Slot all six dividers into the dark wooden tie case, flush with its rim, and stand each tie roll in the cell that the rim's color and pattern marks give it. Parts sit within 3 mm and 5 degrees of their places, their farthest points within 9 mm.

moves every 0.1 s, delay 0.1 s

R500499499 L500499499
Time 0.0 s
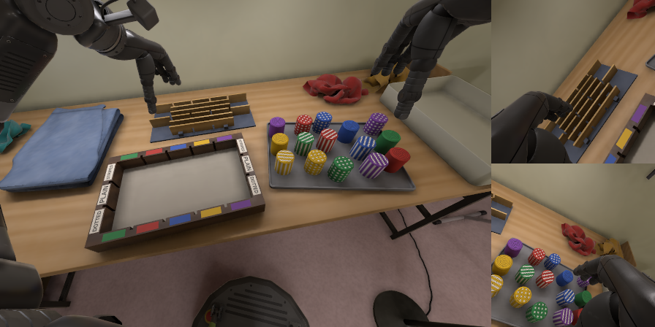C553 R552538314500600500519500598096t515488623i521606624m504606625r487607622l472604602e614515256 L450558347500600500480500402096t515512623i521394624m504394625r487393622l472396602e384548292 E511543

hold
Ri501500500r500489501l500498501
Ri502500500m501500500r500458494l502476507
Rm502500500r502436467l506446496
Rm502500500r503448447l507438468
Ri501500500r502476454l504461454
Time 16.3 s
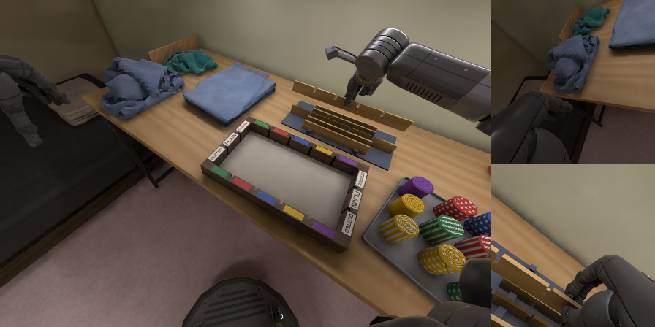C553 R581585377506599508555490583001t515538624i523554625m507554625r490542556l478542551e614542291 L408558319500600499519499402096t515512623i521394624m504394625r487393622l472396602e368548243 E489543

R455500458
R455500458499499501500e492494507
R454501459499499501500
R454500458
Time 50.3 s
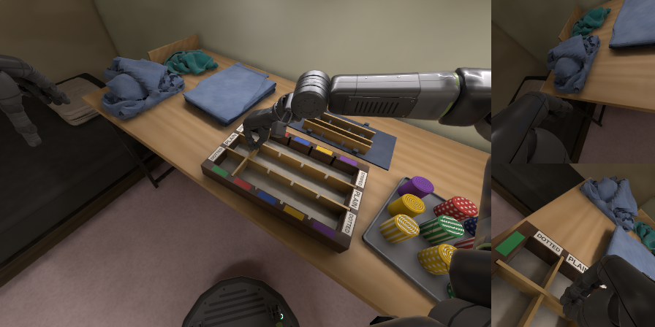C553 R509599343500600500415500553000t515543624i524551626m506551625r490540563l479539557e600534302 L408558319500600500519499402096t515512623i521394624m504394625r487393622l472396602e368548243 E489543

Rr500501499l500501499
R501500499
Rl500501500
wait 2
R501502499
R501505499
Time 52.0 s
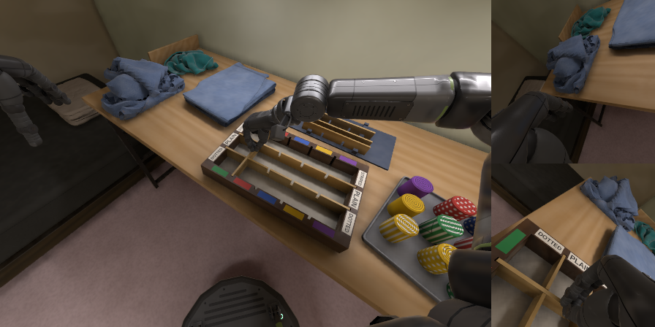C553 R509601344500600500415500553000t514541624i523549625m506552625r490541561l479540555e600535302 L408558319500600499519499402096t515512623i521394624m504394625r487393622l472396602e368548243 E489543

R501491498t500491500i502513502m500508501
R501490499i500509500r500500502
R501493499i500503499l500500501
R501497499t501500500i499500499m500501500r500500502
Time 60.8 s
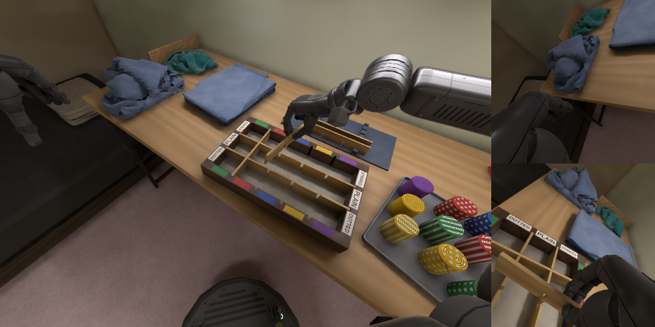C553 R531586340494600506423492563001t516540624i524556625m507556625r490543556l478542551e620536282 L408557319500600499519499402096t515512623i521394624m504394625r487393622l472396602e368548243 E489543

R474514480500487500500e491498512
R481514485500493500500e492498510
R490509491e496497505
hold
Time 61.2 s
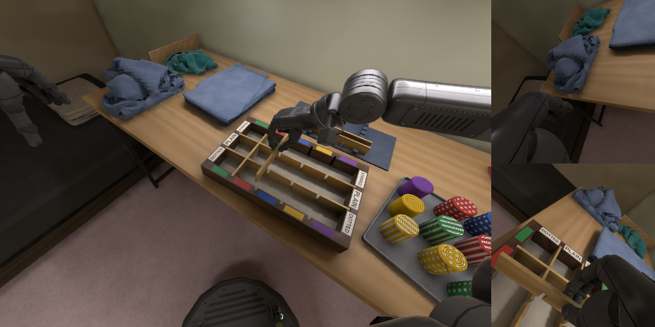C553 R524591334494600505416492553001t516540624i524556625m507556625r490543556l478542551e618536286 L408558319500600499519499402096t515512623i521394624m504394625r487393622l472396602e368548243 E489543

R500500499500500501500
hold
hold
hold
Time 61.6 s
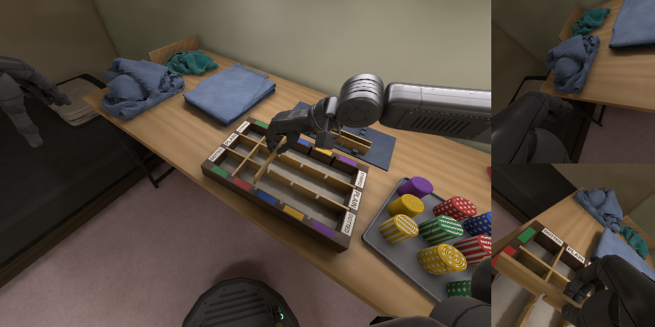C553 R523592334493600505416492553001t516540624i524556625m507556625r490543556l478542551e617536286 L408558319500600499519499402096t515512623i521394624m504394625r487393622l472396602e368548243 E489543

hold
hold
R501499499
hold
R501499499
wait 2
R501503498499499498500
R501507498497498496500
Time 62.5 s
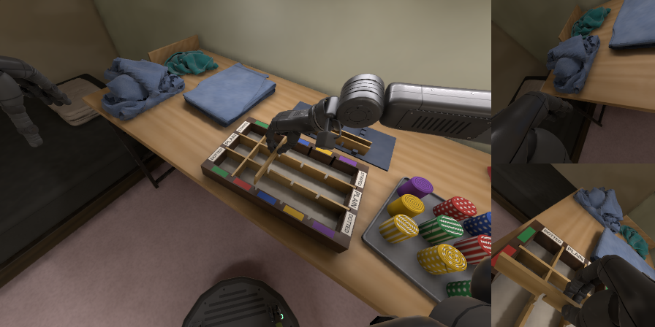C553 R523592334494600505416492553001t516540624i524556625m507556625r490543556l478542551e618536286 L408558319500600499519499402096t515512623i521394624m504394625r487393622l472396602e368548243 E489543

R500509499
R500508500498499498500
R500508499
R500507499
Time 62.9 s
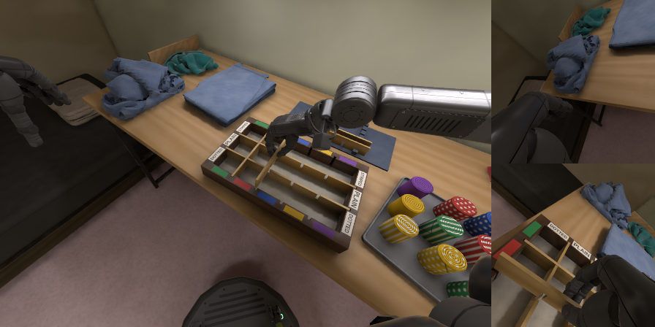C553 R524596334497600502414497552001t516540624i524556625m507556625r490543556l478542551e616536288 L408558319500600499519499402096t515512623i521394624m504394625r487393622l472396602e368548243 E489543

R500507499
R500506499
hold
hold
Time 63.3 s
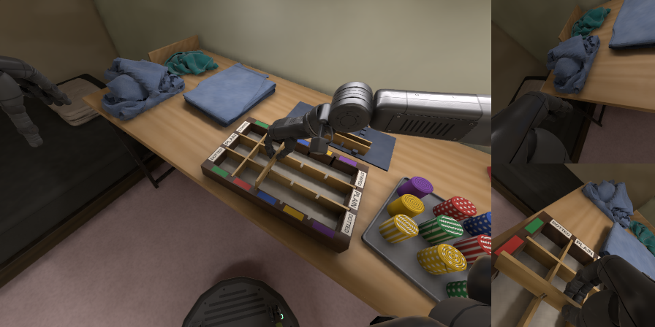C553 R524598334497600502414497551001t515540624i524556625m507556625r490543556l478542551e616537289 L408558319500600500519499402096t515512623i521394624m504394625r487393622l472396602e368548243 E489543

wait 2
R501504498500500499500
R501508498501500499500
R500510498
R500511499501500499500
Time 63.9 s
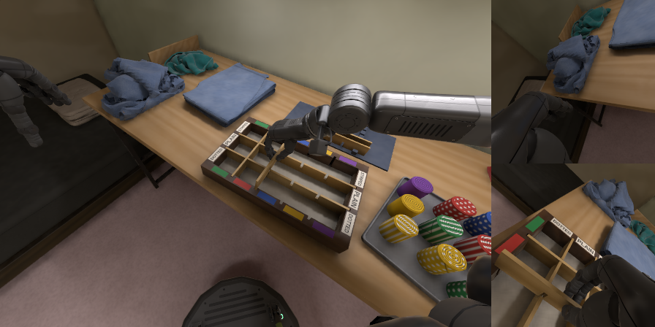C553 R524600334498600503414497551001t515540624i524556625m507556625r490543556l478542551e616538289 L408558319500600499519499402096t515512623i521394624m504394625r487393622l472396602e368548243 E489543

R500512499502500498500
R500514498m499493498
R501515498502500499500
R501514498501500499500
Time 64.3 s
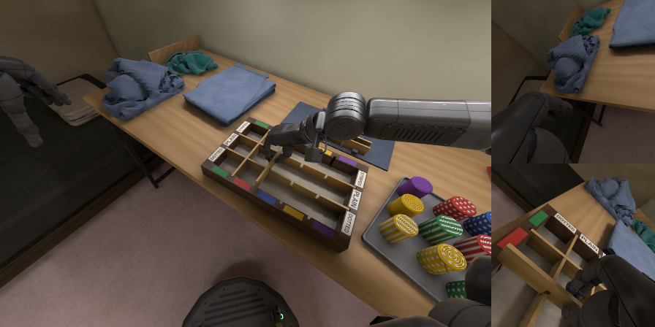C553 R523603334500600505414497551001t515540624i524556625m507555625r490543556l478542551e615538290 L408558319500600500519500402096t515512623i521394624m504394625r487393622l472396602e368548243 E489543

R501510498501500499500
hold
hold
hold
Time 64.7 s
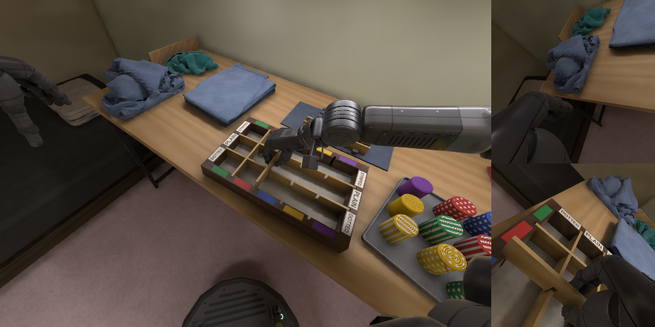C553 R523606334500600506414497551001t515540624i524556625m506556626r490543556l478542551e615540290 L408558319500600499519499402096t515512623i521394624m504394625r487393622l472396602e368548243 E489543

R502503500500501499500
R503503501
R503503501501501499500
hold
hold
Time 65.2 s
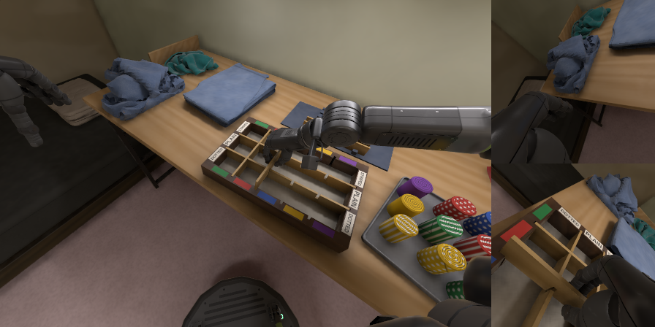C553 R524607334501600507414497552001t516540624i524556625m506556626r490543556l478542551e615540291 L408558319500600500519499402096t515512623i521394624m504394625r487393622l472396602e368548244 E489543

hold
hold
R502506499502501498500e498498502
R501510498504501497500m499492496
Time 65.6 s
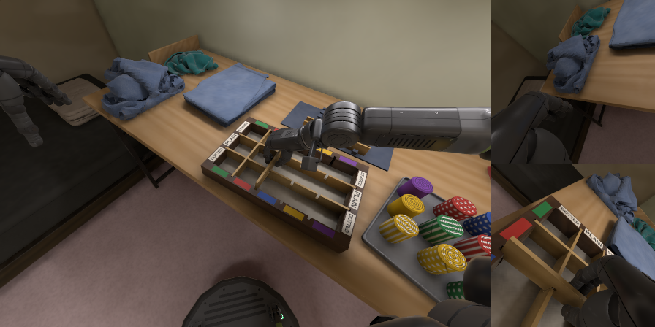C553 R524607334501600507415497552001t516540624i524556625m506556626r490543556l478542551e615540290 L408558319500600499519499402096t515512623i521394624m504394625r487393622l472396602e368548243 E489543

R501514498505500497500
R501513498505500497500
R501510498
hold
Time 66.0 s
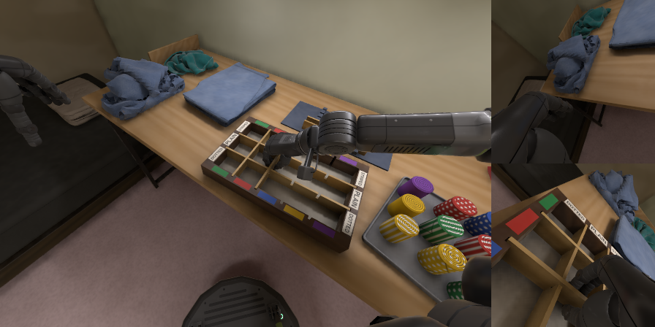C553 R524611334504599513415497552001t516540624i524556625m506556626r490543556l478542551e614540291 L408558319500600500519499402096t515512623i521394624m504394625r487393622l472396602e368548243 E489543

R502506499500500499500
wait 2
R502509499t503523490i498490496m500488493
R502512499t504528487i497487495m500485492
Rt504529486i497486495m499485492
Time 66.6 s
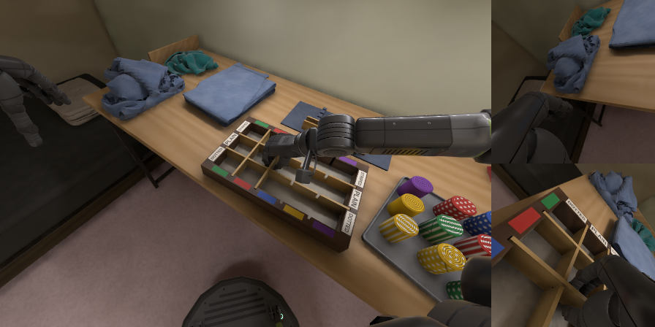C553 R524611334505599515415497552001t515540624i524555624m506556626r490543556l478542551e614541292 L408558319500600500519499402096t515512623i521394624m504394625r487393622l472396602e368548244 E489543

hold
hold
hold
hold
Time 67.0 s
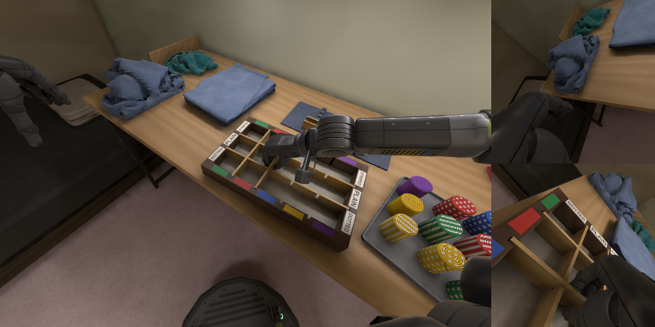C553 R524611335505599515415496552000t515540624i523554625m503554625r490543556l478542551e614541292 L408558319500600500519500402096t515512623i521394624m504394625r487393622l472396602e368548244 E489543

R503515499
R503518499
hold
hold
R504518499
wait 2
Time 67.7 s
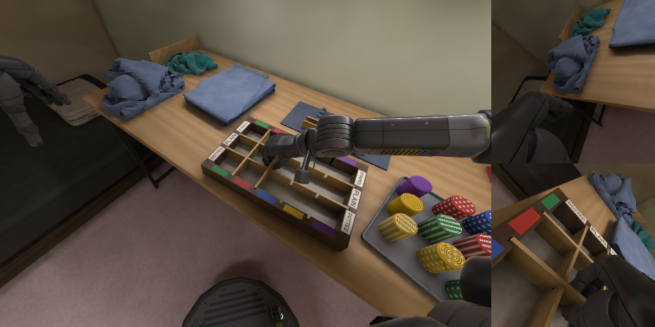C553 R524611335505599516415496552000t515539624i523554624m503555625r490543556l478542551e614541293 L408558319500600500519500402096t515512623i521394624m504394625r487393622l472396602e368548244 E489543

Rt502516494i499494497m502492496
Rt500499500i500499500m500499500
Ri500501500m500501500
Rt500498500i500502500m499501500
R504518499t500498500i500503500m499502499
Rt501496501i500504501m499503500
Rt501495501i501505501m499503500
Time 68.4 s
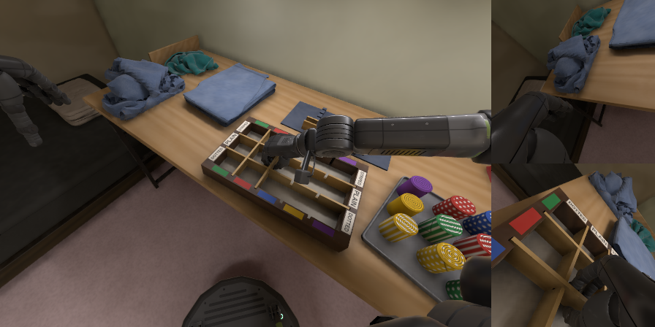C553 R523611335505599515415496552002t514539623i523555623m501557625r490543556l478542551e614541293 L408558319500600500519500402096t515512623i521394624m504394625r487393622l472396602e368548244 E489543

Rt501494502i501506502m500502500
R504513500t502493502m501500500
R504504500i501507503m500499500
R504490500t502492503m500499500
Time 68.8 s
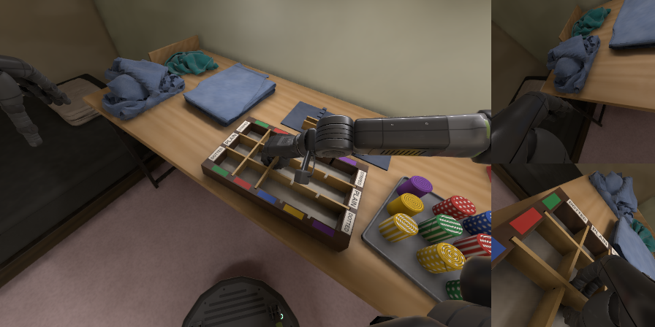C553 R524611335505599515415497552004t514539622i523555623m502559625r490543556l478542551e614541293 L408558319500600500519500402096t515512623i521394624m504394625r487393622l472396602e368548244 E489543

R503472500499500500500t502492503i502508503e502485494
R502464501496500502500t500499501i501502501m505501500r500498510l501497509
R503473499490501503500t500509498i499495499m505498499r500498509l501497508
R503491499488501504500t501516495i498491497m504494497r500499505l501499504
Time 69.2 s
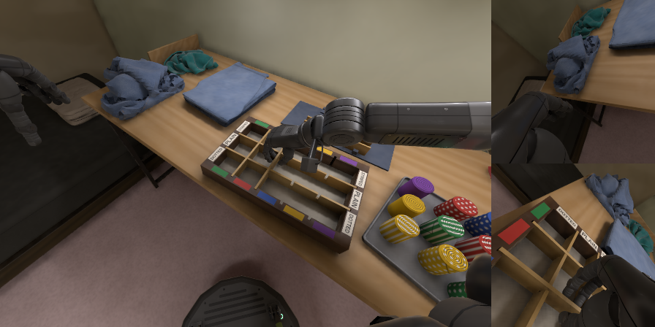C553 R525601334504600509415499553012t515533625i524561626m505559626r490541563l479539557e615536289 L408557319500600500519500402096t515512623i521394624m504394625r487393622l472396602e368548243 E489543

R502501499490501503500t501518494i498490497m501492496r500500497l501501498
R502505499494500502500t500508497i499495498m500495498r500500497
R502505498t499500500i500499500m500497500r500500497l500500498
Rt500496501i501500500m500499500r500500497l500500498
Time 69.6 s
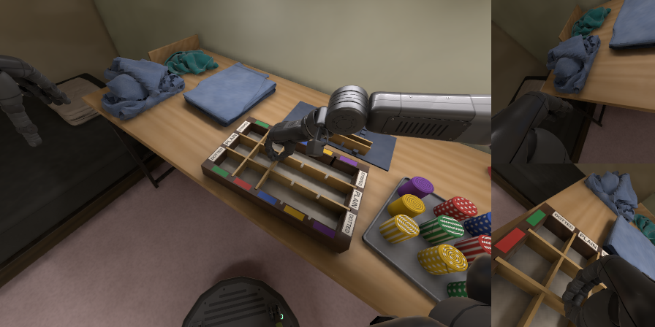C553 R525602334501600499415501553000t516545621i523556624m506557624r490541561l479540555e615536289 L408558319500600499519499402096t515512623i521394624m504394625r487393622l472396602e368548243 E489543

Rt500494502i500501500m500500501r500501498
Rt501500500i500499500m500497499l500501499
Rt501507498i499496499m500494498r500501499l500501499
Rt501509497m500494497r499501498l500501499
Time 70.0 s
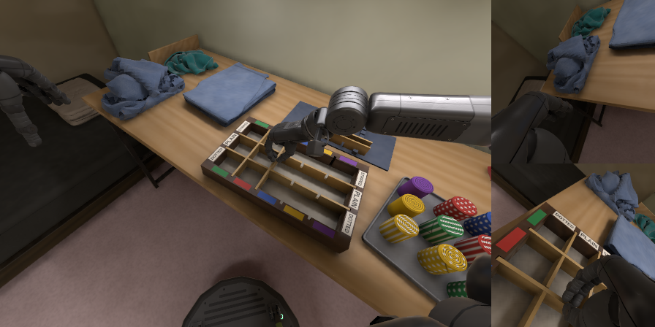C553 R525602334500600499415501553000t516542622i523556624m506558625r490541559l479540554e615537289 L408558319500600500519500402096t515512623i521394624m504394625r487393622l472396602e368548243 E489543

Rm499494497l500501498
R502505498t500499500i500500499m499497498r500501497l500501498
R502508498t500493502i500502501m500499500r500501498
R502512498r500500501l501500500
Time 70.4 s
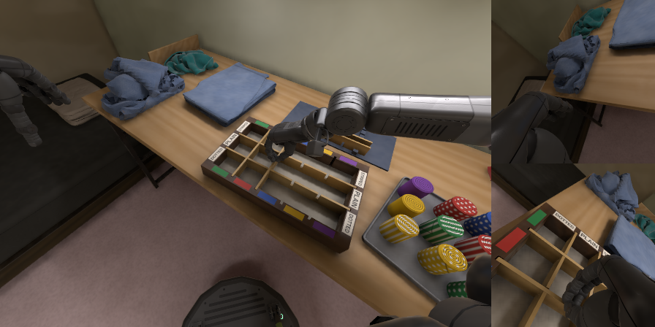C553 R525602334500600500415500553000t516544622i523554623m506556624r490543556l478542551e615537290 L408558319500600500519500402096t515512623i521394624m504394625r487393622l472396602e368548243 E489543

R503514498t500497501i500502501r500499503l501499502
R503515498t501506498i500499500m500497499
R504515498t500506499i500501501r500500501
Rt500502500i501503502m500500501r500500501
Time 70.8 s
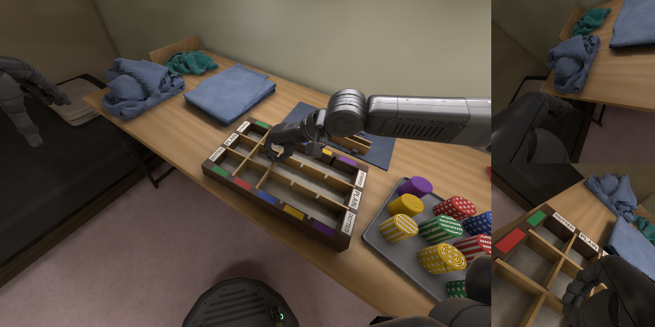C553 R524603335499600500415499553000t515542623i522552622m506554623r490542559l479541553e615537291 L408558319500600500519500402096t515512623i521394624m504394625r487393622l472396602e369548244 E489543

Rm500501501l500500501
hold
R505513497r500500501
R505509497t500498500i501505502m500503501r500500502l501499502
R505504497t500494501i501507503m500505502r500499505l501499504
R504500497t500492502i501508503m500506502l500500503
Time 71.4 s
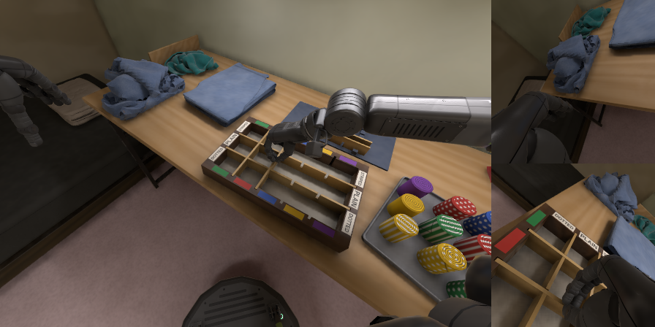C553 R525602334500600500415500553000t515540623i523554623m506556624r490541562l479540556e615537290 L408558319500600500519499402096t515512623i521394624m504394625r487393622l472396602e368548244 E489543

R503498498t500494501i501508502r500498503l500500503
R502498498i501507502r500500502
Ri501506502r500500502
Ri500502501l500499501
